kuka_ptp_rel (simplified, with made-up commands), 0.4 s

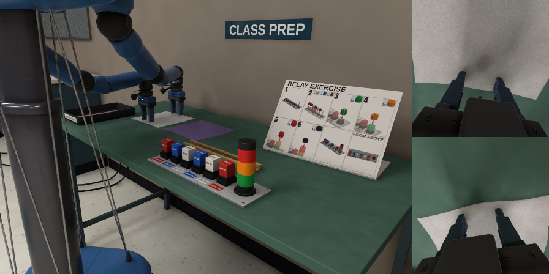R joints 8 50 41 0 -91 31, 696 -300 20, 0 0 -100, -62 -78 0, 55. L joints -41 44 52 0 -96 2, 536 -174 18, 0 0 -100, -63 -78 0, 54. Torso joints 652. Base. Camera -990 -638 436, 94 10 -31, 10 -99 1

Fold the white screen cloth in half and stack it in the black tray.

R: PTP_REL {A1 0.17, A2 0.61, A3 -2.41, A4 0.00, A5 1.74, A6 0.32}
L: PTP_REL {A1 0.01, A2 -0.22, A3 -0.51, A4 0.01, A5 0.71, A6 0.49}
